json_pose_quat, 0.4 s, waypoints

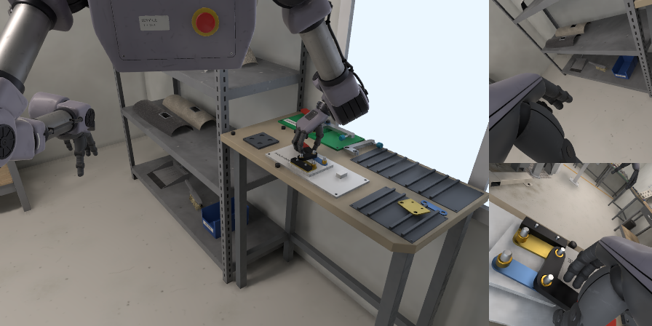R 357 -390 26, 3 1 -100, -30 96 0, 38, tips 15 20 124, 23 73 125, 5 73 125, -11 40 66, -27 38 59. L 180 300 116, 0 0 -100, -100 0 0, 96, tips 15 12 123, 26 -105 124, 5 -106 125, -16 -106 122, -40 -102 103. Base. Camera -783 -47 628, 87 -9 -49, -11 -99 0
{"right": {"position": [0.357, -0.390, 0.026], "rotation": [0.016, -0.149, 0.989, 0.005], "gripper": 0.038, "thumb": [0.015, 0.020, 0.124], "index": [0.023, 0.073, 0.125], "middle": [0.005, 0.073, 0.125], "ring": [-0.011, 0.040, 0.066], "little": [-0.027, 0.038, 0.059]}, "left": {"position": [0.180, 0.300, 0.116], "rotation": [0.000, 0.708, -0.706, -0.001], "gripper": 0.096, "thumb": [0.015, 0.012, 0.123], "index": [0.026, -0.105, 0.124], "middle": [0.005, -0.106, 0.125], "ring": [-0.016, -0.106, 0.122], "little": [-0.040, -0.102, 0.103]}, "base": [0.000, 0.000, 0.000]}

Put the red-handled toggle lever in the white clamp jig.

{"right": {"gripper": 0.029, "thumb": [0.015, 0.024, 0.124], "index": [0.023, 0.068, 0.125], "middle": [0.005, 0.068, 0.125], "little": [-0.027, 0.037, 0.059]}}
